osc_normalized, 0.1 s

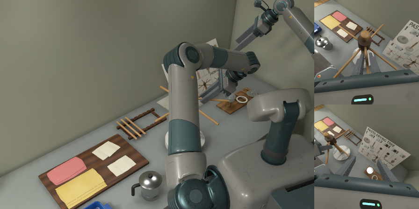R 734 -310 415, 37 49 -79, 80 -60 0, 85. L 588 -73 276, 38 48 -79, 89 -43 17, 21. Base. Camera -448 525 1156, 74 -27 -61, -35 -94 -1

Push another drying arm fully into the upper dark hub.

[0.000, 0.000, 0.000, 0.000, 0.000, 0.000, -0.32, -0.001, -0.001, 0.080, 0.004, 0.003, -0.013, 0.72, 0.000, 0.000, 0.000]
